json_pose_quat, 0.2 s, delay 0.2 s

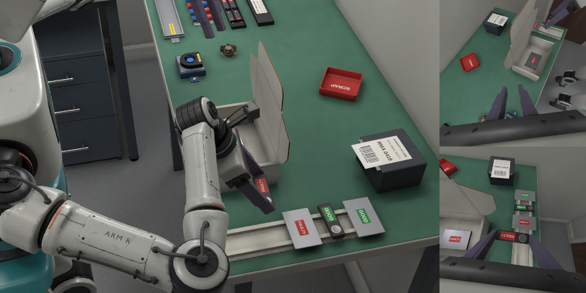R 515 -145 109, 50 -7 -87, -14 -99 0, 89. L 552 282 216, 22 -39 -89, -87 -50 0, 30. Base. Camera 179 -897 1061, 22 67 -71, 95 -31 0
{"right": {"position": [0.515, -0.145, 0.109], "rotation": [0.017, 0.963, -0.069, 0.259], "gripper": 0.089}, "left": {"position": [0.552, 0.282, 0.216], "rotation": [0.117, 0.842, -0.488, 0.200], "gripper": 0.030}, "base": [0.000, 0.000, 0.000]}

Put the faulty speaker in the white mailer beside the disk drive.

{"right": {"position": [0.523, -0.058, 0.117], "rotation": [0.015, 0.964, -0.061, 0.259], "gripper": 0.070}}
